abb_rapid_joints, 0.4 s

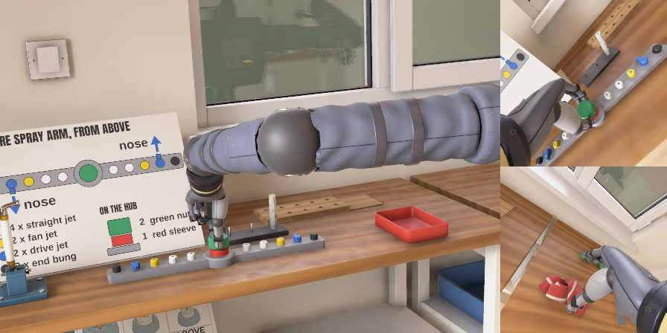R joints 86 40 -62 108 -119 98 -122, 558 -156 1052, 0 0 -100, 100 0 0, 96, tips 15 -12 123, 21 106 124, 4 106 125, -13 107 122, -28 104 102. L joints 73 90 -87 77 110 -42 -28, 479 621 848, 0 0 -100, -100 9 0, 32, tips 16 -23 124, 24 -70 125, 6 -70 125, -10 -43 56, -22 -42 51. Torso joints 619. Base. Camera -806 761 1314, 96 -16 -24, -18 -98 -6
T_ROB_R: MoveAbsJ [86.4,39.9,-61.8,108.1,-118.8,98.4,-121.7], vmax, fine, tool0;
T_ROB_R: g_MoveTo 96.0;
T_ROB_R: Set_thumb [15.0,-12.0,123.1];
T_ROB_R: Set_index [21.1,105.6,124.2];
T_ROB_R: Set_middle [4.0,106.3,125.3];
T_ROB_R: Set_ring [-12.5,106.7,121.6];
T_ROB_R: Set_little [-28.1,104.4,102.2];
T_ROB_L: MoveAbsJ [72.7,90.2,-86.7,76.9,110.2,-42.0,-28.1], vmax, fine, tool0;
T_ROB_L: g_MoveTo 32.2;
T_ROB_L: Set_thumb [15.8,-22.8,124.1];
T_ROB_L: Set_index [23.8,-70.4,125.4];
T_ROB_L: Set_middle [6.3,-69.5,124.6];
T_ROB_L: Set_ring [-10.0,-43.3,55.8];
T_ROB_L: Set_little [-22.0,-41.9,50.6];
Set_torso [618.9];
Set_base [0.0,0.0,0.0];

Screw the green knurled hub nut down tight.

T_ROB_R: MoveAbsJ [86.5,39.6,-61.9,107.7,-118.8,98.5,-121.8], vmax, fine, tool0;
T_ROB_L: MoveAbsJ [79.1,79.1,-93.4,52.7,134.1,-67.1,-79.2], vmax, fine, tool0;
T_ROB_L: g_MoveTo 17.6;
T_ROB_L: Set_thumb [16.4,-43.7,118.7];
T_ROB_L: Set_index [22.2,-57.3,121.9];
T_ROB_L: Set_middle [5.5,-60.0,122.0];
T_ROB_L: Set_ring [-10.3,-42.7,56.0];
T_ROB_L: Set_little [-21.5,-41.5,50.9];
Set_torso [617.6];
Set_base [0.1,0.0,0.0];
